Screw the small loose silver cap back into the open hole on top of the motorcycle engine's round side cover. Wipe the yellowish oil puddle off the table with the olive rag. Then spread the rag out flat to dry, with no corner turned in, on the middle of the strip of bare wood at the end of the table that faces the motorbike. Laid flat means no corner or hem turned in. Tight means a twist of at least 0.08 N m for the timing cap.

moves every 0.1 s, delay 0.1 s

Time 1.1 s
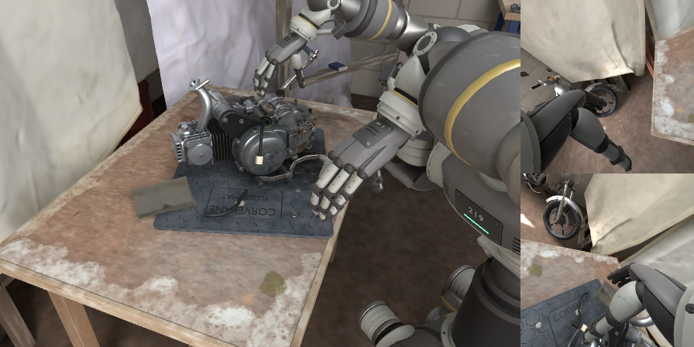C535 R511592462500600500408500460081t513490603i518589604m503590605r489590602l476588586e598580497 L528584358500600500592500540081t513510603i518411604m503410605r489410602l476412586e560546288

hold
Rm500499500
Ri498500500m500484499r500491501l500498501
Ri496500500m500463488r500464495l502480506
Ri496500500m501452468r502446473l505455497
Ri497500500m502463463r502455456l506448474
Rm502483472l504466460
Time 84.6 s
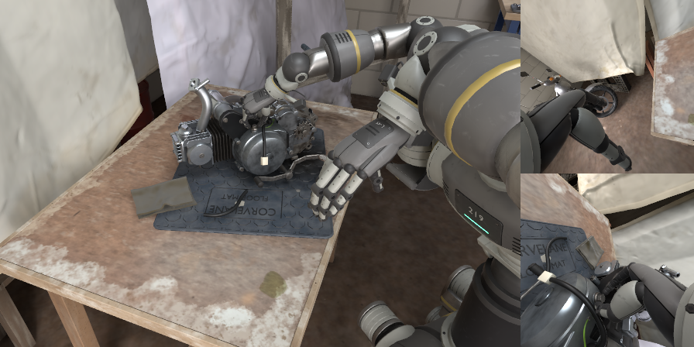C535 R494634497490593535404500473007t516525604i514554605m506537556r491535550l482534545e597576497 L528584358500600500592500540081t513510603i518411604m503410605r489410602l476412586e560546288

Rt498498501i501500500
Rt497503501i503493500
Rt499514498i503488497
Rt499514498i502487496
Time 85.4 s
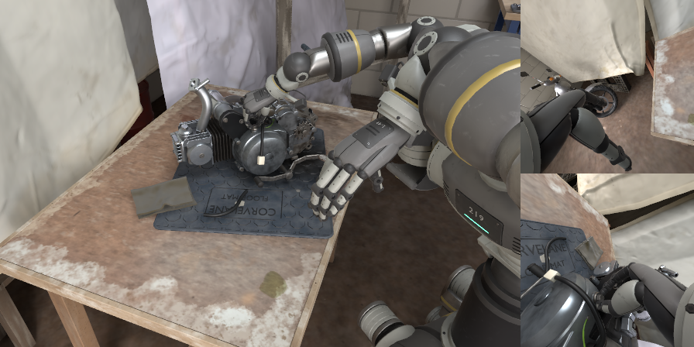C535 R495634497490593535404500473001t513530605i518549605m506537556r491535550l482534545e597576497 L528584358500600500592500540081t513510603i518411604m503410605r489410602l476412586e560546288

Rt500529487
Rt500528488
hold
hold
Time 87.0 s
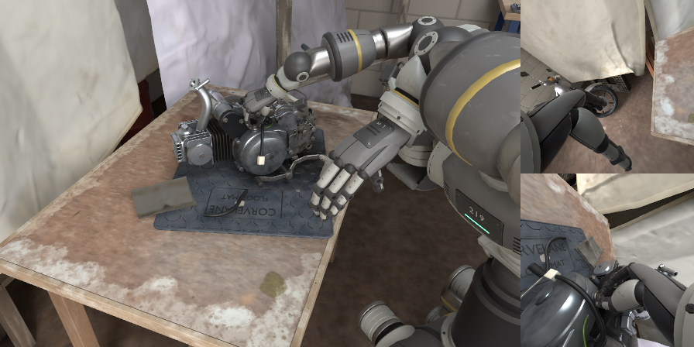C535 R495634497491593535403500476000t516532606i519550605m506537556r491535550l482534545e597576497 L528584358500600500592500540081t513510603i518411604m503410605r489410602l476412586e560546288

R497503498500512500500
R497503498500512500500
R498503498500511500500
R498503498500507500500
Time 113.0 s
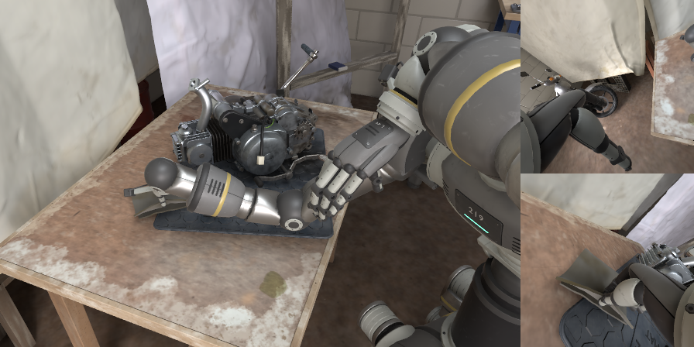C535 R435671455498600509475491596000t512536605i513547606m506537553r491536547l482535543e518655428 L528584358500600500592500540081t513510603i518411604m503410605r489410602l476412586e560546288

R502500462500498500500e502505476
R503499461500498500500e503505472
R503499461500498500500
R503499462500498500500
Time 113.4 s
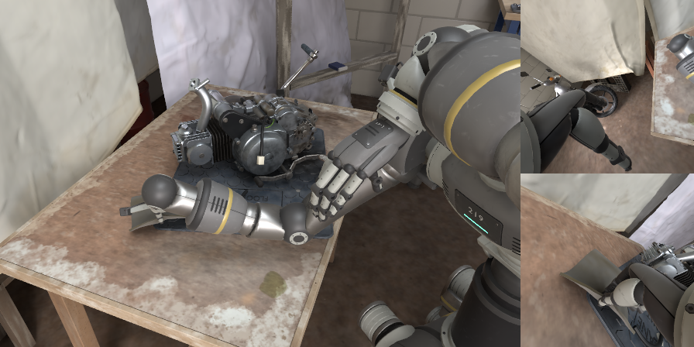C535 R437671439498600509472491596000t512536605i513547606m506537553r491536547l482535543e519657418 L528584358500600500592500540081t513510603i518411604m503410605r489410602l476412586e560546288

R505500463500497500500e504503487
R508500463500495500500e507505489
R513501464500494500500e511508488
R517501466499493500500
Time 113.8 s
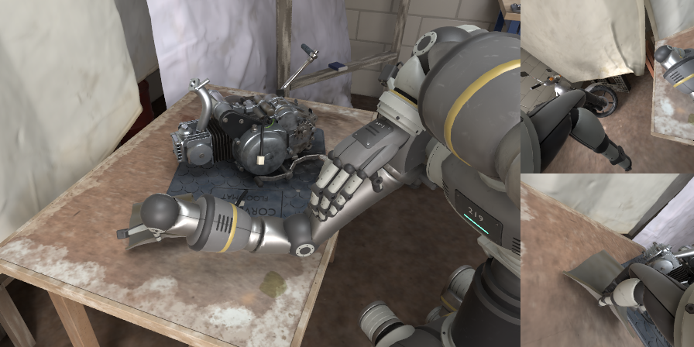C535 R439671424497600509468491594000t512536605i513547606m506537553r491536547l482535543e521658413 L528584358500600500592500540081t513510603i518411604m503410605r489410602l476412586e560546288

R521502469499491500500
R525502472500489500500
R530503477500490499500
R533503481499491499500
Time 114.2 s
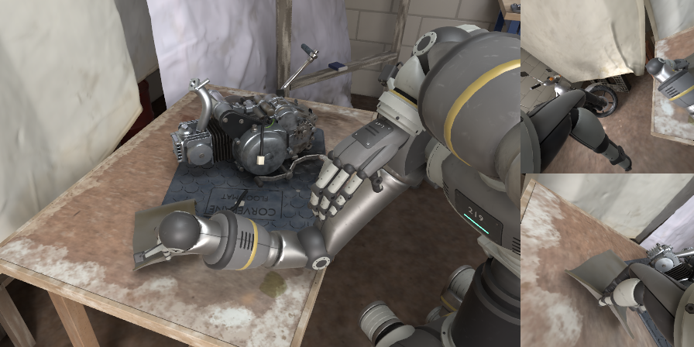C535 R448671411496600508456491589000t512536605i513547606m506537553r491536547l482535543e529663409 L528584358500600500592500540081t513510603i518411604m503410605r489410602l476412586e560546288

R534504485499493499500
R535504489499496499500
R536504494498498499500
R538505498498500498500
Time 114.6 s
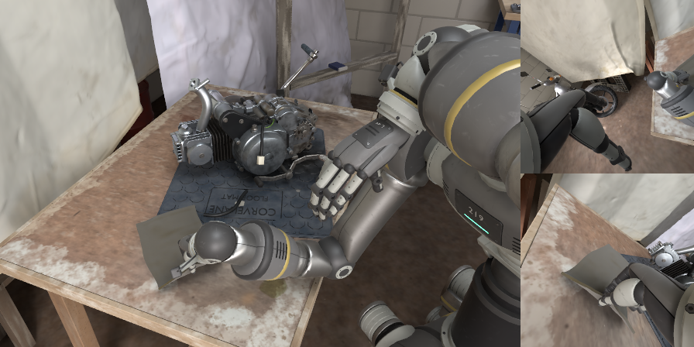C535 R463673404496600506446493584000t512536605i513547606m506537553r491536547l482535543e541670409 L528584358500600500592500540081t513510603i518411604m503410605r489410602l476412586e560546288

R499498500500500500500
hold
hold
hold
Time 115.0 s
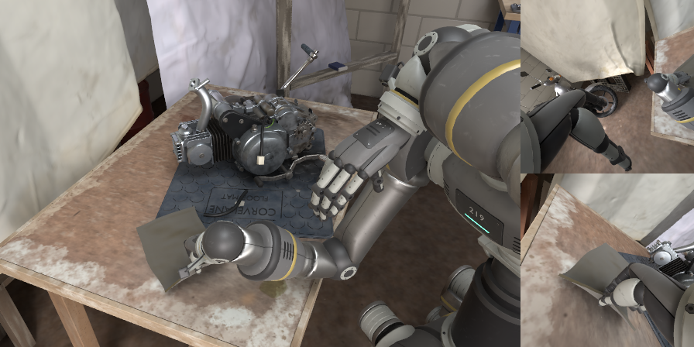C535 R464672403496600506446493584000t512536605i513547606m506537553r491536547l482535543e542670409 L528584358500600500592500540081t513510603i518411604m503410605r489410602l476412586e560546288

hold
hold
hold
hold
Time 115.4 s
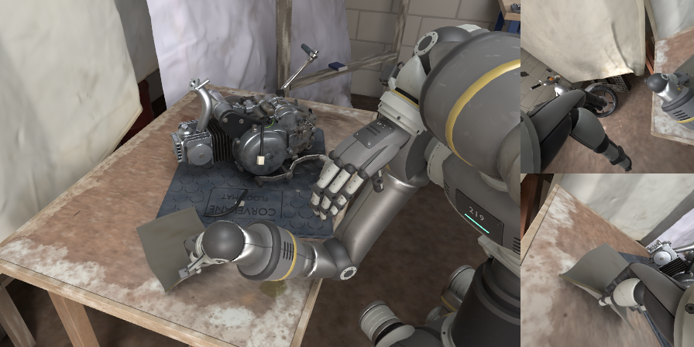C535 R464672403496600506446493584000t512536605i513547606m506537553r491536547l482535543e542670409 L528584358500600500592500540081t513510603i518411604m503410605r489410602l476412586e560546288

hold
hold
hold
hold
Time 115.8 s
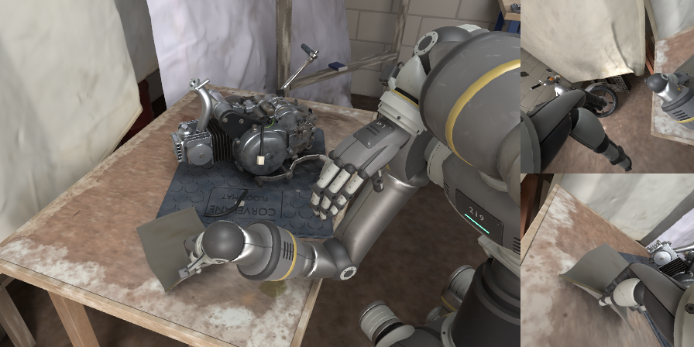C535 R464672403496600506446493584000t512536605i513547606m506537553r491536547l482535543e542670409 L528584358500600500592500540081t513510603i518411604m503410605r489410602l476412586e560546288

Ri510458471
hold
hold
hold
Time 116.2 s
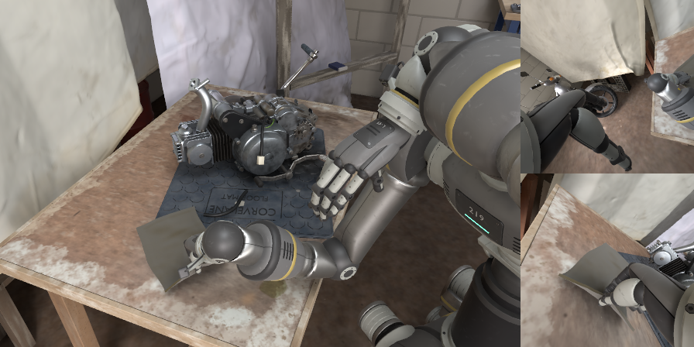C535 R464672403496600506446493584000t512536605i513547606m506537553r491536547l482535543e542670409 L528584358500600500592500540081t513510603i518411604m503410605r489410602l476412586e560546288

hold
hold
hold
hold
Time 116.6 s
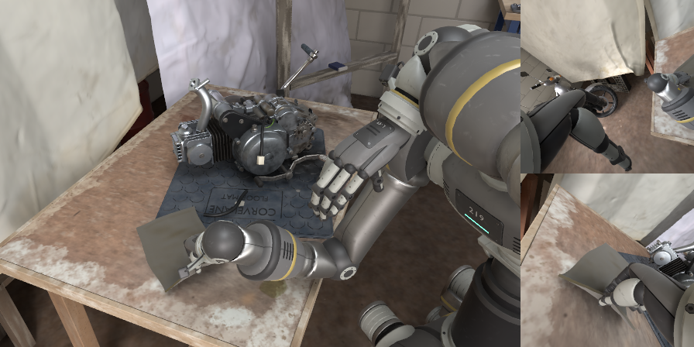C535 R464672403496600506446493584000t512536605i513547606m506537553r491536547l482535543e542670409 L528584358500600500592500540081t513510603i518411604m503410605r489410602l476412586e560546288

hold
hold
hold
hold
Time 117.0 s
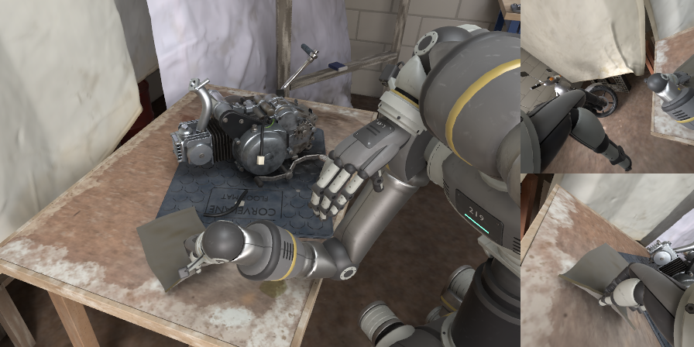C535 R464672403496600506446493584000t512536605i513547606m506537553r491536547l482535543e542670409 L528584358500600500592500540081t513510603i518411604m503410605r489410602l476412586e560546288

hold
hold
hold
hold
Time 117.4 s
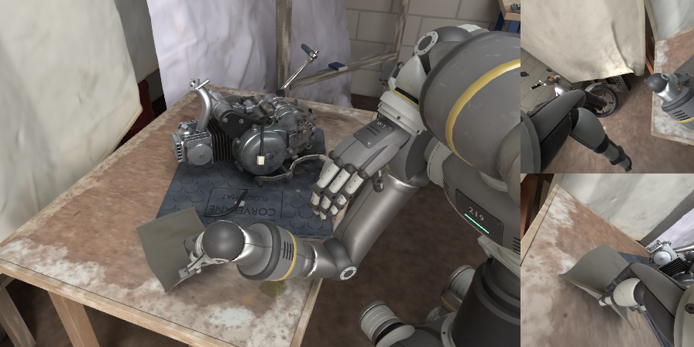C535 R464672403496600506446493584000t512536605i513547606m506537553r491536547l482535543e542670409 L528584358500600500592500540081t513510603i518411604m503410605r489410602l476412586e560546288

hold
hold
hold
R499501500 L499500500
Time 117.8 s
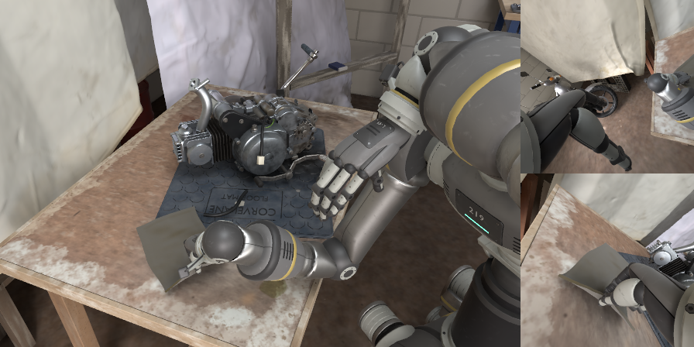C535 R464672403496600506446493584000t512536605i513547606m506537553r491536547l482535543e542670409 L528584358500600500592500540081t513510603i518411604m503410605r489410602l476412586e560546288

R499502500 L500497501e498502500
R499503500e505493501 L502492501500500501500e498502502
Re507488502 L503487501e501499502
R501501501e510483503 L503484501499500501500e504496503
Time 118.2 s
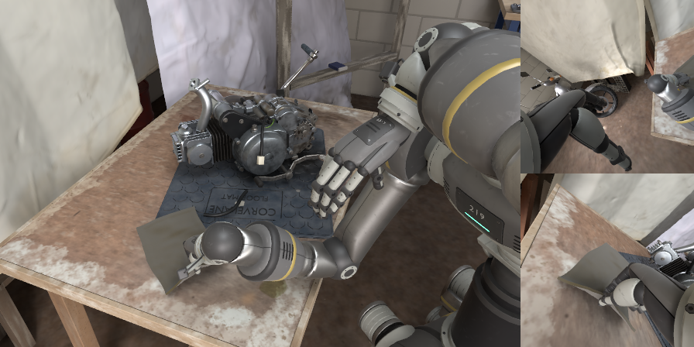C535 R463673403496600506446493584000t512536605i513547606m506537553r491536547l482535543e543669409 L528582358499600500592501540081t513510603i518411604m503410605r489410602l476412586e560546289

Re511480503 L501483500e506495503
Re511478502 L500483500e507494503
Ri510458471e510477502 L499483500e508494503
R500501500e509478502 L499484500e507495503
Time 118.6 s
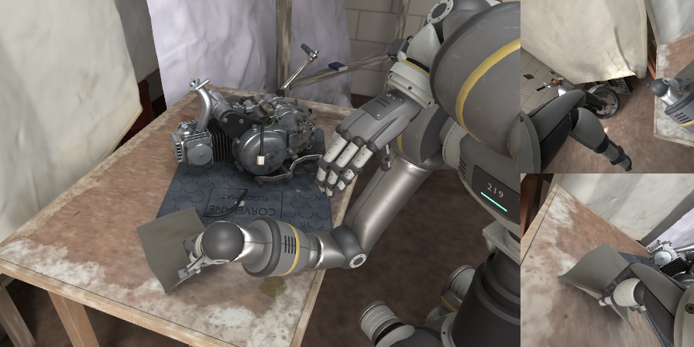C535 R464673403495600506446493584000t512536605i513547606m506537553r491536547l482535543e547661410 L529574358498600499592502540081t513510603i518411604m503410605r489410602l476412586e562544290

R500500500e507480502 L498487499e505498502
R500500500e506484501 L498491498500500499500e503502502
R500499499e504488501 L497494499501500499500e500505502
Re502494501 L497498499501500499500e496510502
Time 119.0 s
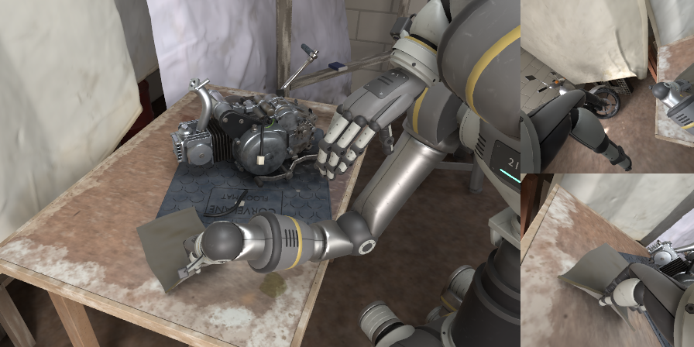C535 R464672403496600506446493584000t512536605i513547606m506537553r491536547l482535543e550652410 L528568358499600499592501540081t513510603i518411604m503410605r489410602l476412586e565543291

Le495509501
hold
hold
L501499501
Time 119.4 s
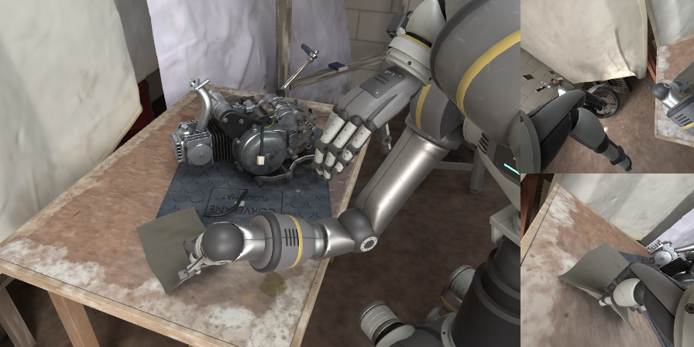C535 R464673403496600506446493584000t512536605i513547606m506537553r491536547l482535543e550650411 L527568358500600500592500540081t513510603i518411604m503410605r489410602l476412586e563546292

hold
hold
R509501500499496500500
R519503500498492499500
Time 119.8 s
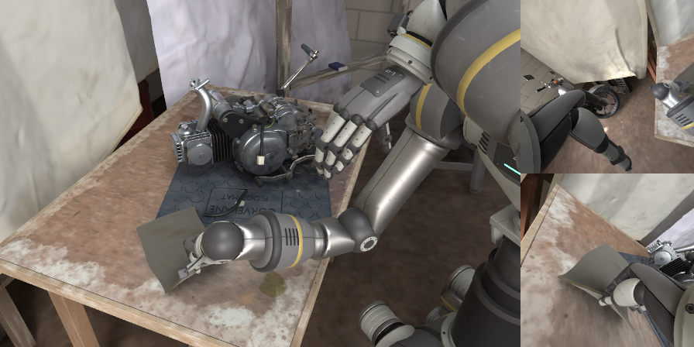C535 R464672403496600506446493584000t512536605i513547606m506537553r491536547l482535543e552651411 L527568358500600500592500540081t513510603i518411604m503410605r489410602l476412586e563546292

R528505501498489498500
R533505500497487497500
R536506501497486497500e533513523
R536506501498486498500e529509535
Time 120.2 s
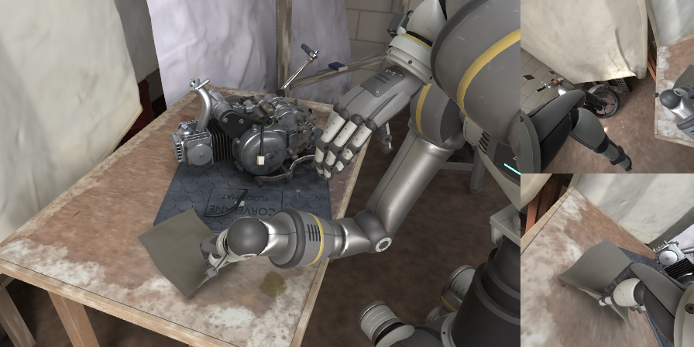C535 R475674403498600502433497575000t512536605i513547606m506537553r491536547l482535543e561656416 L528568358500600500592500540081t513510603i518411604m503410605r489410602l476412586e563546292

R537506502499487499500t507542474e524506544
R536506502500487499500e521503545
R533506496500489499500e521501531
R529504490500491500500e519501516
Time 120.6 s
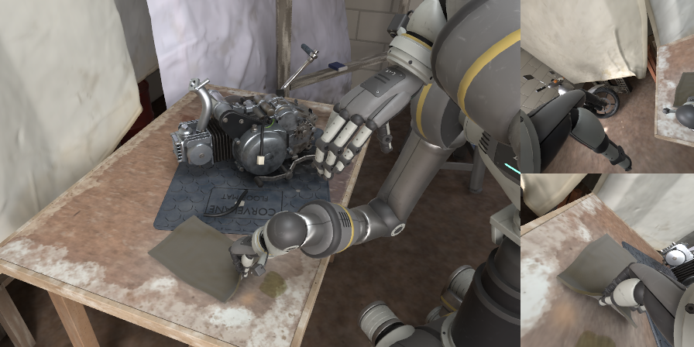C535 R493677404499600500418499558000t512536605i513547606m506537553r491536547l482535543e575659436 L528568358500600500592500540081t513510603i518411604m503410605r489410602l476412586e563546292

R523501484500495500500e511500507
R517501485e505501500
R516500501e511500507
R520501517
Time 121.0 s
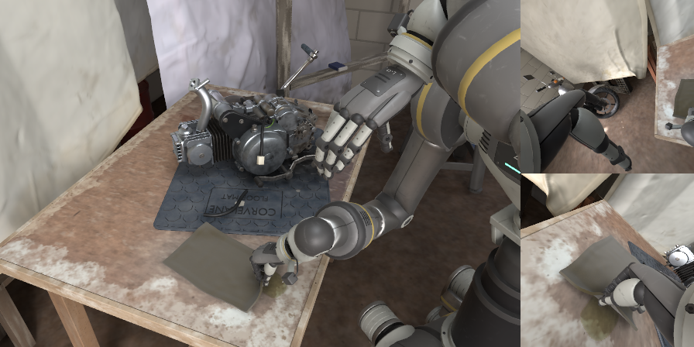C535 R501678398499600500415499552000t512536605i513547606m506537553r491536547l482535543e578659437 L528568358500600500592500540081t513510603i518411604m503410605r489410602l476412586e563546292

R517500512
R511500496i510458471
R503500479
R499500472
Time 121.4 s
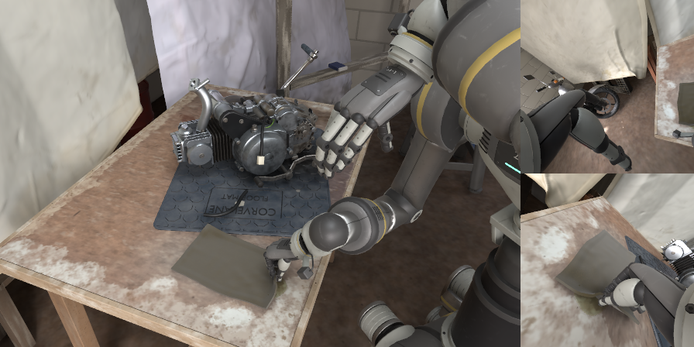C535 R509678401499600500415500552000t512536605i513547606m506537553r491536547l482535543e585659441 L528568358500600500592500540081t513510603i518411604m503410605r489410602l476412586e563546292

R506500488
R515500509
R519500519e518497522
R517500516
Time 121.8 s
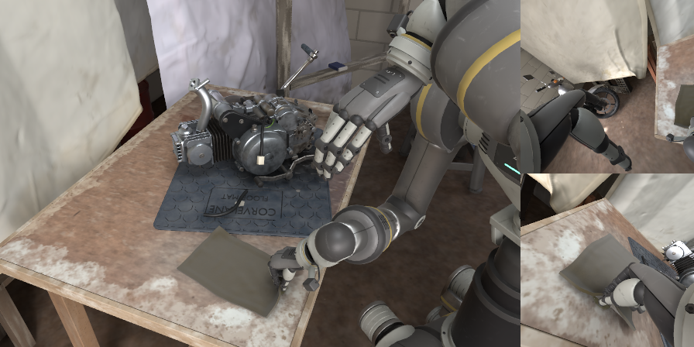C535 R512678398499600500415499553000t512536605i513547606m506537553r491536547l482535543e588659440 L528568358500600500592500540081t513510603i518411604m503410605r489410602l476412586e563546292

R507501496
R499500476
R499500478
R505500492
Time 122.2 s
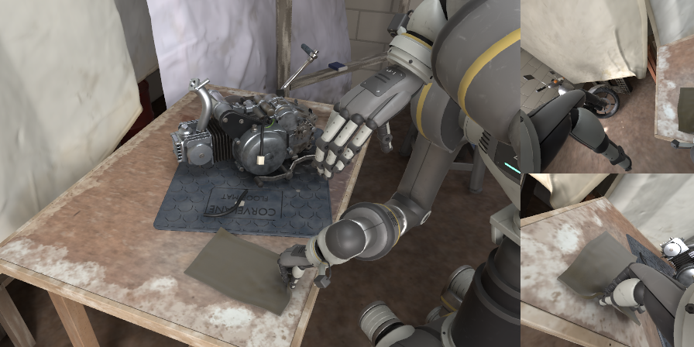C535 R515678396499600500415499553000t512537605i513547606m506537553r491536547l482535543e588660438 L528568358500600500592500540081t513510603i518411604m503410605r489410602l476412586e563546292

R512500511
R515500521
R507498508
R498496489
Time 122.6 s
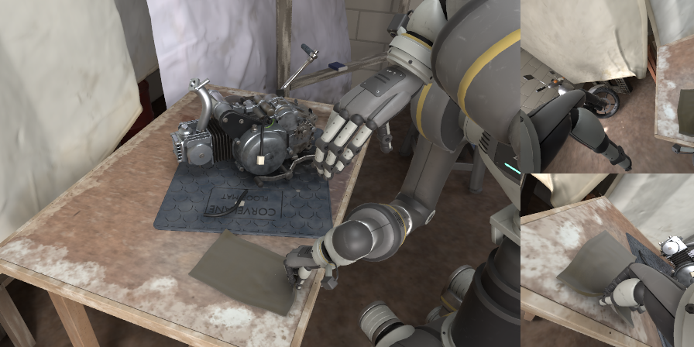C535 R520678399499600500415499553000t512537605i513547606m506537553r491536547l482535543e593659441 L528568358500600500592500540081t513510603i518411604m503410605r489410602l476412586e563546292

R494496482e487503487
R495497486e489502489
R497498493500499500500
hold
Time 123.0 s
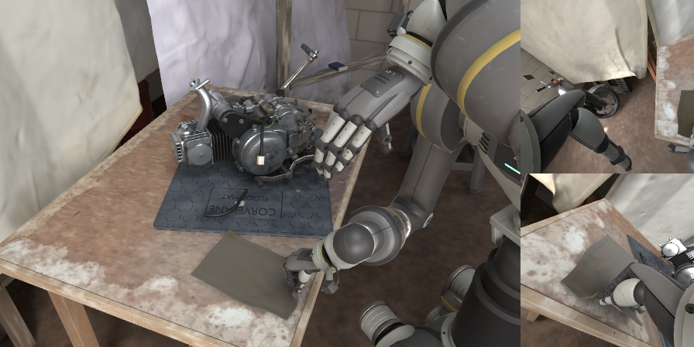C535 R518676392499600500415499552000t512537605i513547606m506537553r491536547l482535543e588660436 L528568358500600500592500540081t513510603i518411604m503410605r489410602l476412586e563546292

R500500499
hold
hold
hold
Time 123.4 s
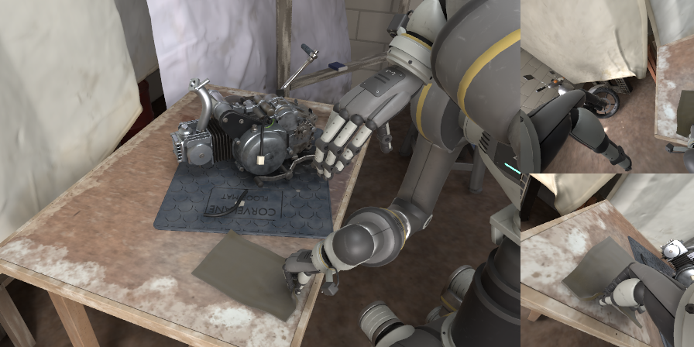C535 R518676392499600500414499552000t512537605i513547606m506537553r491536547l482535543e588660436 L528568358500600500592500540081t513510603i518411604m503410605r489410602l476412586e563546292

hold
hold
hold
hold
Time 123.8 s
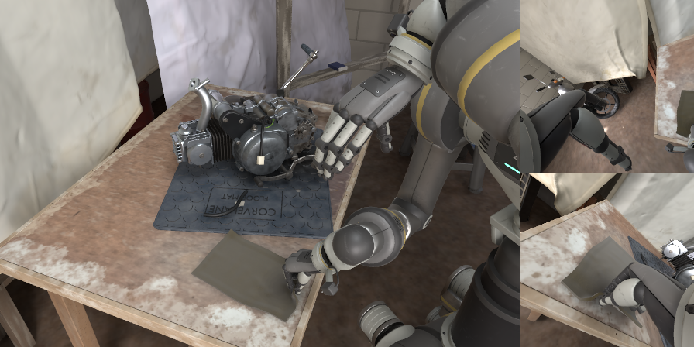C535 R518676392499600500414499552000t512537605i513547606m506537553r491536547l482535543e588660436 L528568358500600500592500540081t513510603i518411604m503410605r489410602l476412586e563546292

Ri510458471
hold
Rt505537479i509461475
Rt503526488i505473487m500498504r500500501
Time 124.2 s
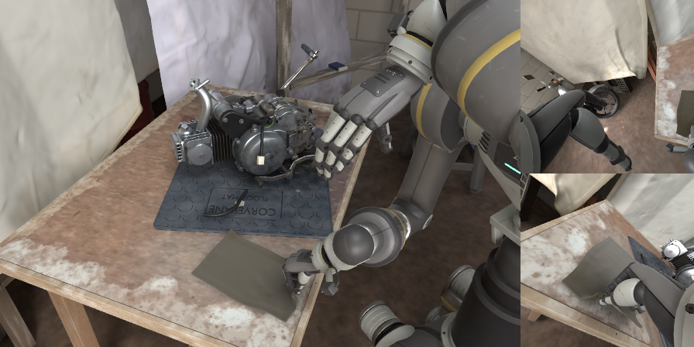C535 R518676392499600500414500552000t512537605i513547606m506537553r491536547l482535543e588660436 L528568358500600500592500540081t513510603i518411604m503410605r489410602l476412586e563546292

Rt501503499i502499500m499500523r501495512l502496505
Rt500475502i501524502m498520545r499506541l503495525
Rt499461499i503536499m497550546r496540554l499514545
Rt498457497i503538497m499553530r495556542l493547541
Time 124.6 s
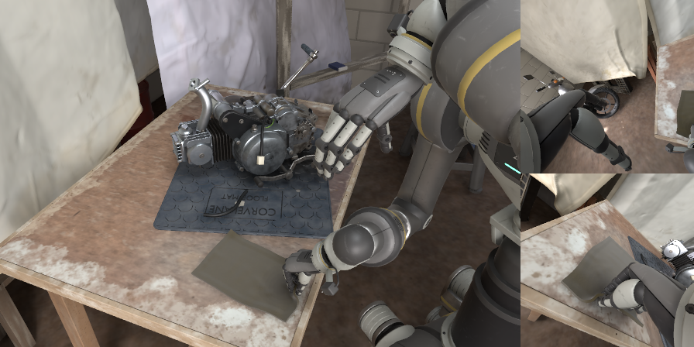C535 R518676392499600500414500552011t512527607i514558608m504542587r492531573l485528557e588660436 L528568358500600500592500540081t513510603i518411604m503410605r489410602l476412586e563546292

Rt501471496r498550517l490555521
Rm500515500r502521502l495539501
Rr502509499l500517495
Rr501504499l501507496
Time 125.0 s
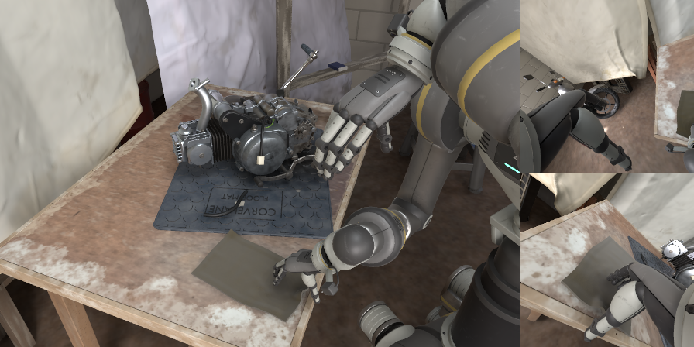C535 R518676392499600500414500552081t512491604i517588605m503588605r488586603l475580590e588660436 L528568358500600500592500540081t513510603i518411604m503410605r489410602l476412586e563546292

R500498500
R500491500500501500500r500502499l500502499
R499483501500499500500
R492476506502491499500
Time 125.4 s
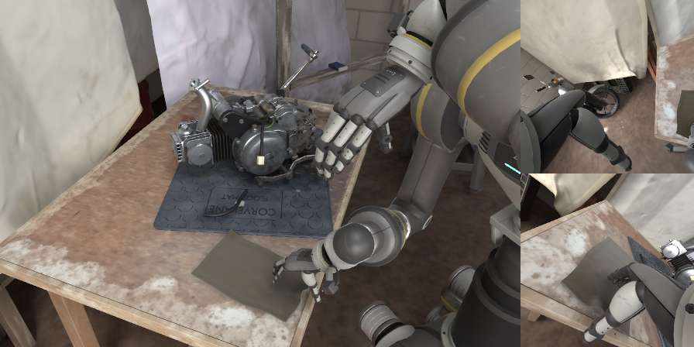C535 R518675392499600500415499552081t513490603i517589604m503590605r489590602l477585587e588660435 L528568358500600500592500540081t513510603i518411604m503410605r489410602l476412586e563546292

R484477511504483498500
R477486515505477498500
R473494518505473498500e476489537
R471498520506471499500e477485542
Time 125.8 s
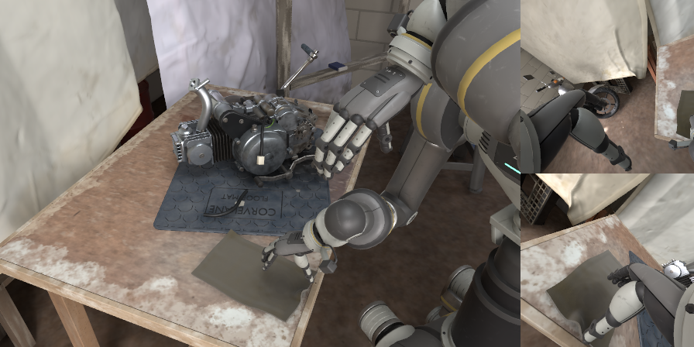C535 R510666397501600506404499527081t513490603i517589604m503590605r489590602l476587586e577657446 L528568358500600500592500540081t513510603i518411604m503410605r489410602l476412586e563546292

R471499520506471500500e480482542
R472500519506471500500
R472500519506471501500
R472500519505471502500
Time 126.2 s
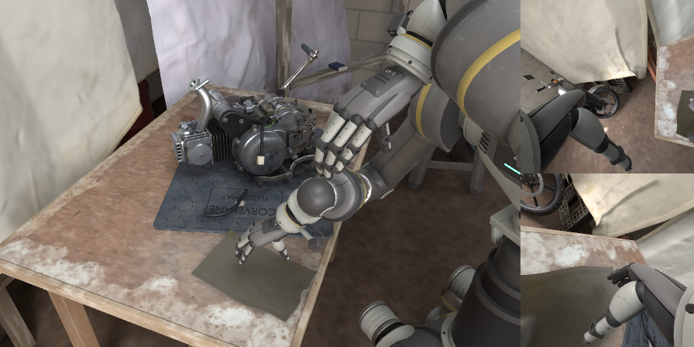C535 R497665406497599516402500482081t513490603i517589604m503590605r489590602l476587586e568648463 L528568358500600500592500540081t513510603i518411604m503410605r489410602l476412586e563546292

R473499520505471502500
R473499520505471503500
R473501519505472503500
R474506519504472504500
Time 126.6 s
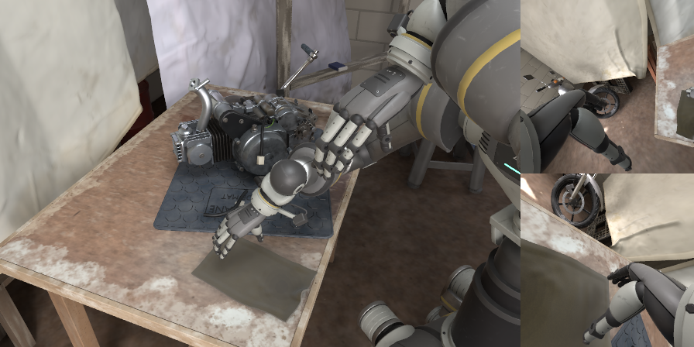C535 R485665415485597520419500442081t513490603i517589604m503590605r489590602l476587586e562635478 L528568358500600500592500540081t513510603i518411604m503410605r489410602l476412586e563546292

R476512517503475504500
R484519512502484503500
R492522506501492501500
R498520502
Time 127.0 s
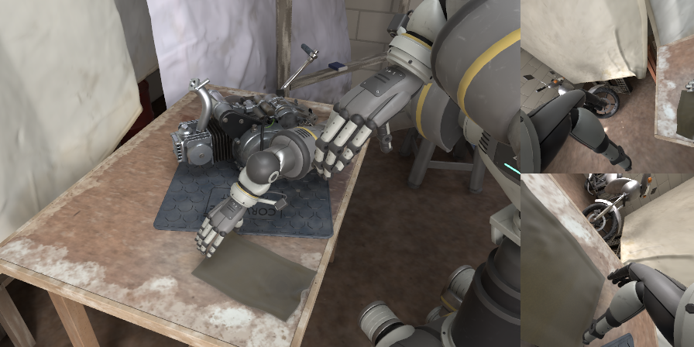C535 R476671421475595518440499420081t513490603i517589604m503590605r489590602l476587586e559628483 L528568358500600500592500540081t513510603i518411604m503410605r489410602l476412586e563546292

R500516500
R501513499
R500510500
hold
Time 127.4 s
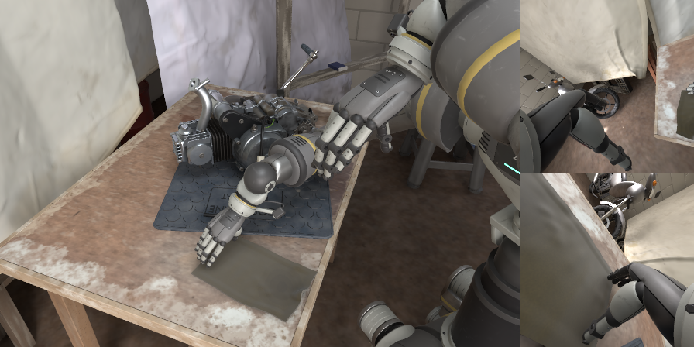C535 R476677421475595518441500419081t513490603i517589604m503590605r489590602l476587586e559630482 L528568358500600500592500540081t513510603i518411604m503410605r489410602l476412586e563546292

hold
hold
R494501496500499500500
R486501491
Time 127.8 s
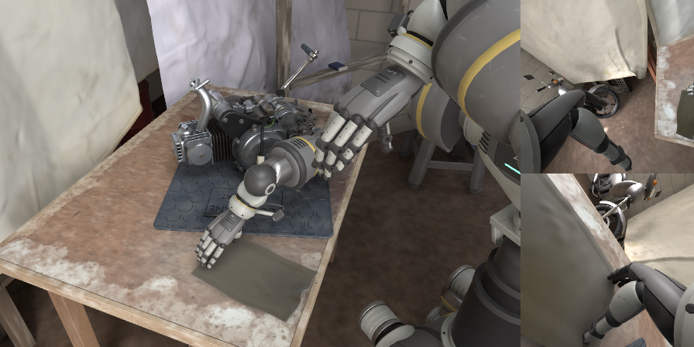C535 R475679421475595518441500419081t513490603i517589604m503590605r489590602l476587586e559630481 L528568358500600500592500540081t513510603i518411604m503410605r489410602l476412586e563546292

R478501486500498500500
R473500483501497500500
R470500482501497500500
R468500482500497500500
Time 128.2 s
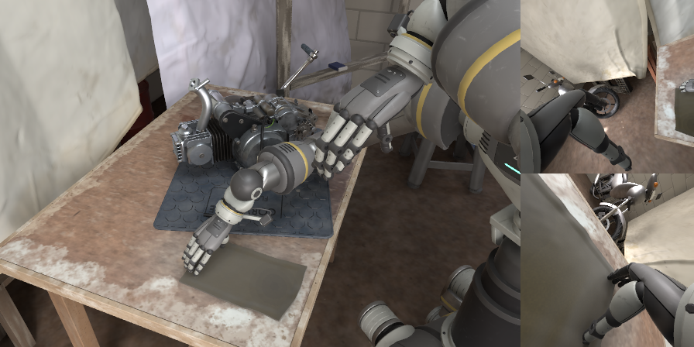C535 R467679416474595517444500417081t513489603i517589604m503590605r489590602l476587586e552632475 L528568358500600500592500540081t513510603i518411604m503410605r489410602l476412586e563546292

R467500485500497500500i501501500
R466500488500498500500
R465500494500498501500
R464500499500498501500
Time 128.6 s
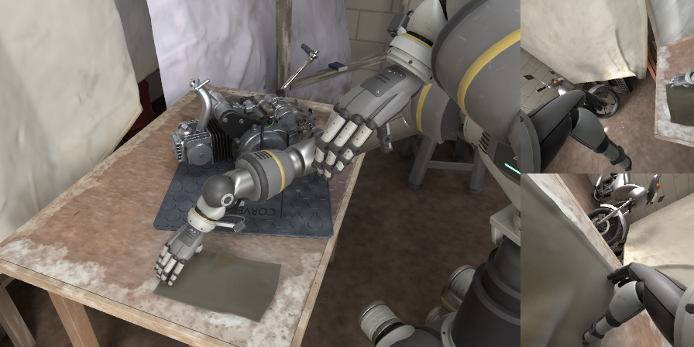C535 R453679409474595516447500415081t513489603i518589604m503590605r489590602l476587586e541633463 L528568358500600500592500540081t513510603i518411604m503410605r489410602l476412586e563546292

R465500505500498500500
R466500511
R467500516500498500500i499501500
R469500518
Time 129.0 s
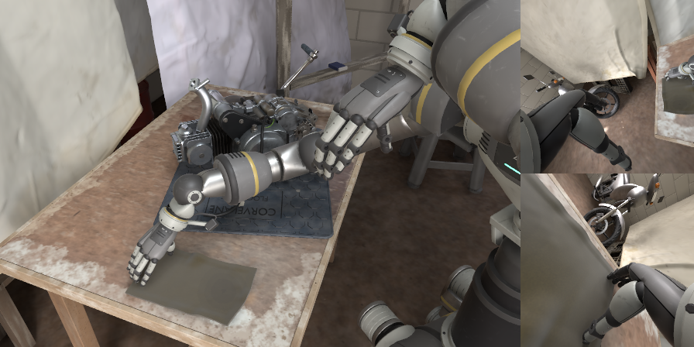C535 R435678412473595515450500413081t513489603i518589604m503590605r489590602l476587586e528628452 L528568358500600500592500540081t513510603i518411604m503410605r489410602l476412586e563546292

R473500518501498501500
R478500516501498501500
R484500514500498500500
R488501510
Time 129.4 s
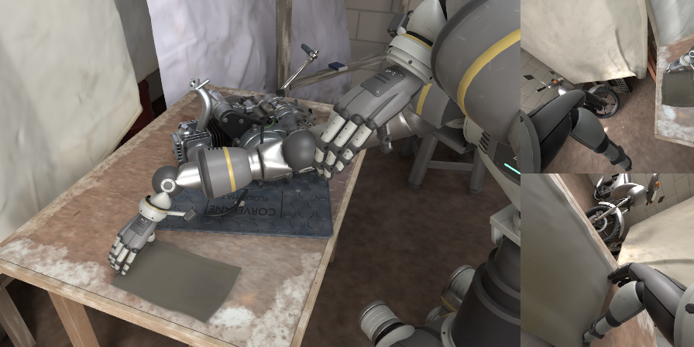C535 R425678418472595514453500412081t513489603i518590604m503590605r489590602l476587586e522622445 L528568358500600500592500540081t513510603i518411604m503410605r489410602l476412586e563546292

R493501506
Ri500499500
hold
hold
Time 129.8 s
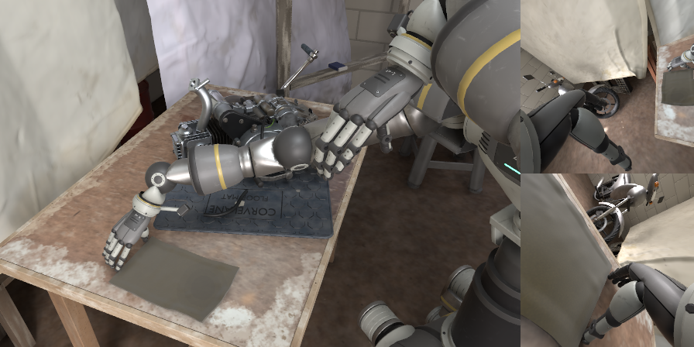C535 R422679421472595514454499411081t513489603i518589604m503590605r489590602l476587586e518618441 L528568358500600500592500540081t513510603i518411604m503410605r489410602l476412586e563546292

hold
R501489500
R503478500i500499501
R511470500500502499500
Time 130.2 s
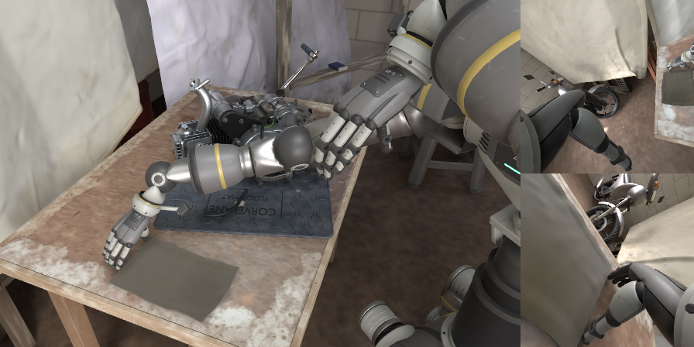C535 R422677421472595514454500411081t513489603i518589604m503590605r489590602l476587586e518619442 L528568358500600500592500540081t513510603i518411604m503410605r489410602l476412586e563546292

R521467498499504498500i500500501
R529466497498506498500
R534467496498507497500
R537467495498507497500
